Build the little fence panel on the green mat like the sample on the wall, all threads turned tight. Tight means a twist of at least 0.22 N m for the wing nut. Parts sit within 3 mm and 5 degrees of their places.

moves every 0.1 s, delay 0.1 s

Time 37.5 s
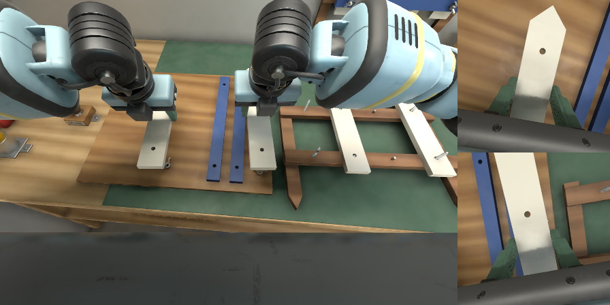C560 R518589329499595531600500501049e589550296 L462590325500595530600500501049e387547286 E500560

R555496496500497499500 L554497495501497500500
R555497496500497500500 L553497494501497500500
R554497496500496500500e547493465 L553497494500497500500
R554497495500496500500e544491462 L554497494500497500500
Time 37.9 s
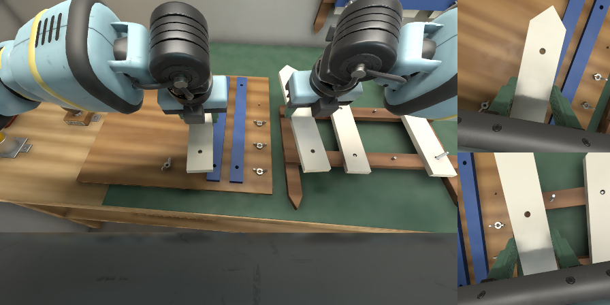C560 R541588327498595531600500506049e611550285 L486588322498595531600500506049e408548297 E500560

R555496496500497500500 L554497494500497499500e553487511
R553496496500498500500 L553497494500497499500e552482507
R545496496500498500500 L553495494501497500500e552485503
R534498497500498500500 L551497494501497500500
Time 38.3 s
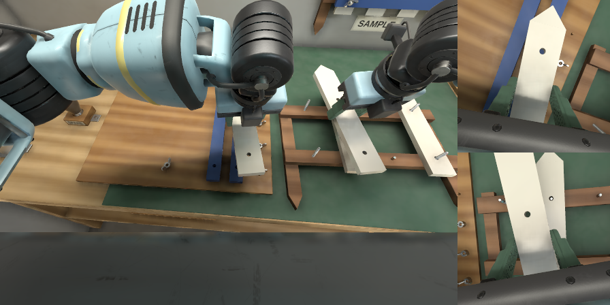C560 R564587325497595532599500511049e628546268 L509587320497595530599499511049e431544302 E500560

R519500499 L543498495
L532498497500499499500
L518499498500499499500
hold
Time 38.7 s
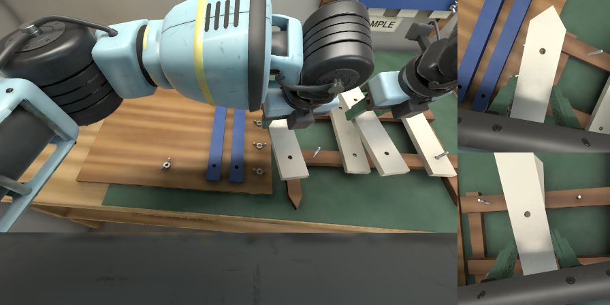C560 R571586325496595531599500512049e633545260 L526586318496595531599499514049e450541301 E500560

hold
hold
B501500499
B508500489
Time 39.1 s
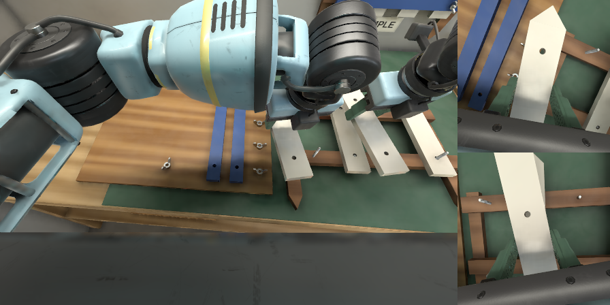C560 R571586325496595531599500512049e633545261 L526586318497595531599499514049e452541300 E500560

B521499471
B533498455
R501502503 B538497448
B535498452
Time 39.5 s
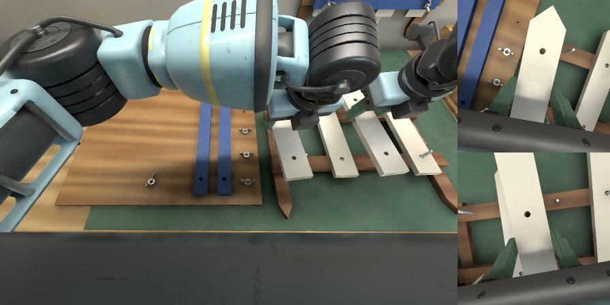C560 R571586325496595532599500512049e632545261 L526586318497595531599499514049e450541297 E500560

B524499466
hold
hold
R499499497 L499499497 B500500500
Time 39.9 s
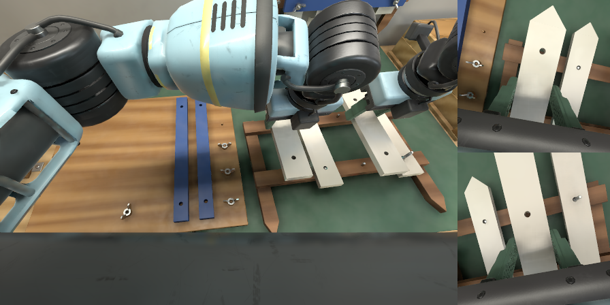C560 R571586325496595531599500512049e633545260 L526586318496595530599499514049e452541300 E500560

R499508498 L499503497
R499518499 L498508497499499500500
R498520497500499500500 L498506497
R497516495
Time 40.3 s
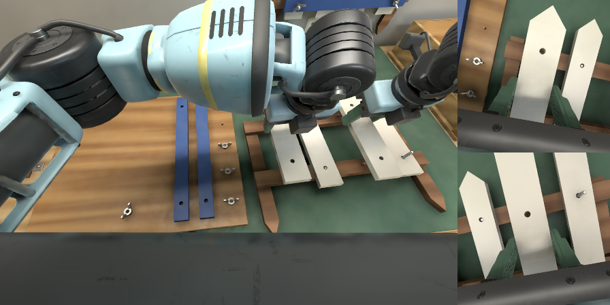C560 R571591324496595531599500512049e633546259 L525588317496595530599499515049e451542300 E500560

R498510497
hold
hold
hold
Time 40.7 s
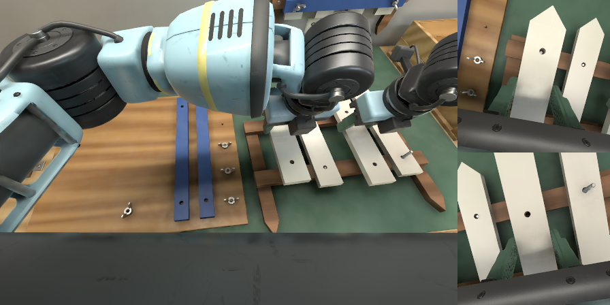C560 R570595323496595532599500513049e634548259 L525588317496595530599499515049e451543300 E500560

R500502504 L501504500
R500505509 L501508501
R500507510 L500510501
R500506509 L500510501
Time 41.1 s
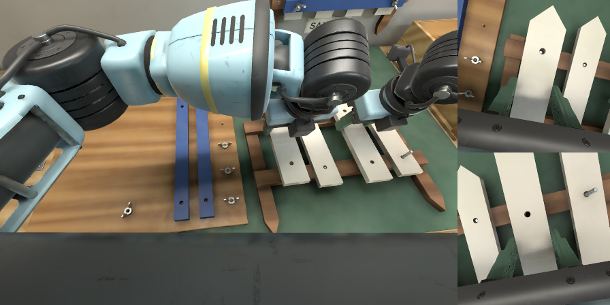C560 R570596326496595531599500513049e633549260 L526590317496595530599499515049e451543300 E500560

R500505505 L500509500
R500504502 L500508500
R500504500500500501500
R499505500 L500501500
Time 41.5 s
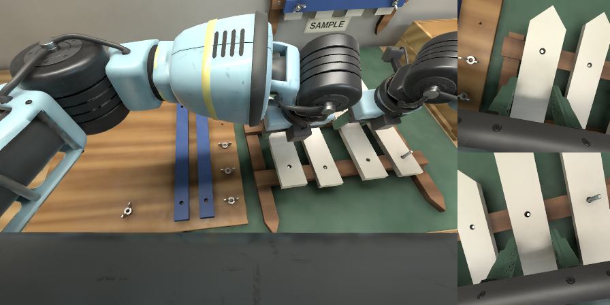C560 R570598328496595532599500513049e632550262 L526594317496595530599499515049e451546300 E500560

R500507500
R500509500
R500506500
hold
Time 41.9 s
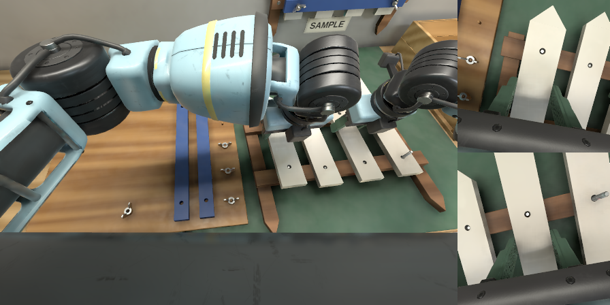C560 R570601328495595531599501513049e632551261 L526594317496595530599499515049e451546300 E500560

hold
L500508500
L500515500
R500501500 L500518500
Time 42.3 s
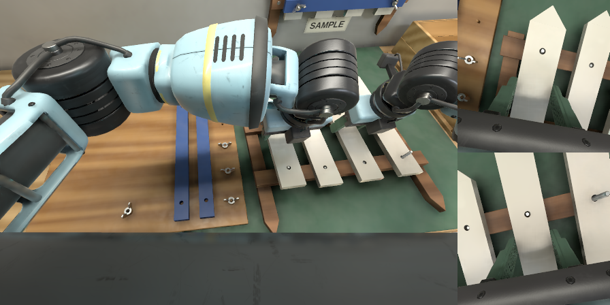C560 R570601328496595531599500513049e632551261 L526596317496595530599499515049e451546300 E500560

L500516500
L500510500
hold
hold
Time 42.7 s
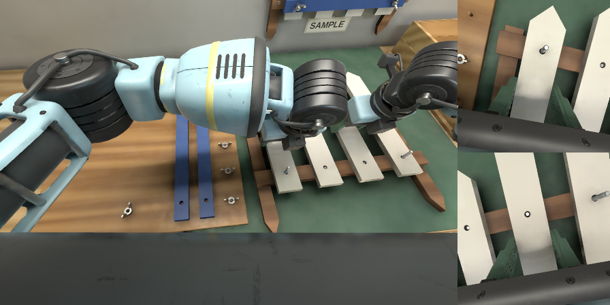C560 R570601328496595531599500513049e632551261 L526602317496595530599499515049e451550300 E500560

L500501500500501500512
hold
L500500500
hold
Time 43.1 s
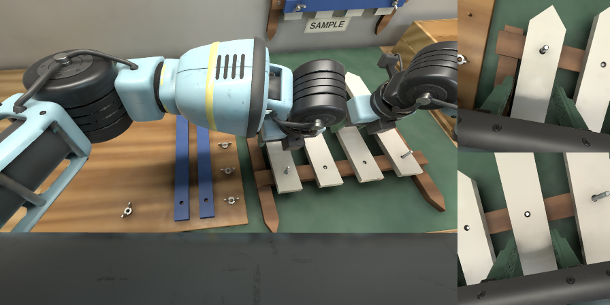C560 R570601328496595531599500513049e632551261 L526602317497595530599499514061e451550300 E500560

R500501500500500500512 L500497500
L500487500
R500499500 L498475501501499500480
R500486500 L488471506501500500500
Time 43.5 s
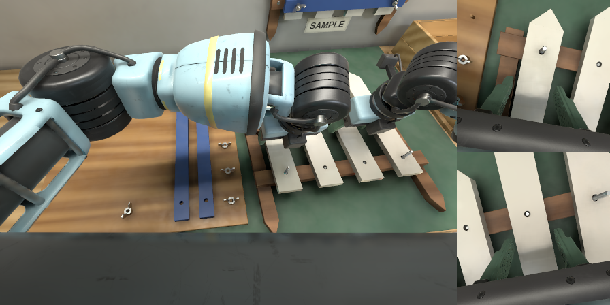C560 R570602327496595531599500513061e632551261 L526598317497595530599499514061e451549300 E500560

R497474500500500500480 L475474511
R484472502 L463482517
R469478503e483493526 L457489520
R458487505 L455492522500501500500
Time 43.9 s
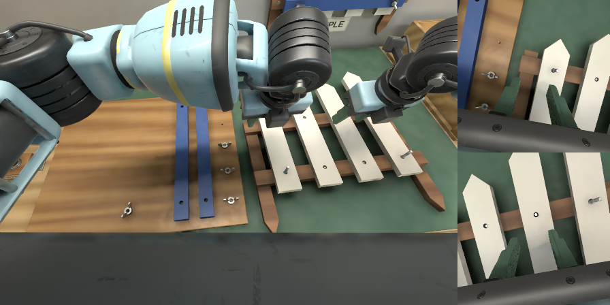C560 R566592328495595531599501513041e631549264 L514589323497595531599499514041e441543302 E500560

R452494505501501500500 L454492522
R449497505 L454492521
R448497505 L455492521501500501500
R448498505 L455492521
